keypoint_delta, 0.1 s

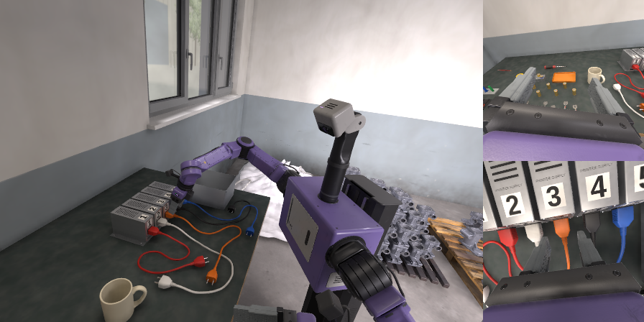R -226 611 851, -32 94 10, 27 0 96, 49. L 30 385 215, -97 16 17, 21 30 93, 94. Base. Camera 705, 4 39 92, 99 -10 0

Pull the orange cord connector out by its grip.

R486531503497498500497499500 L500500500 B500500500
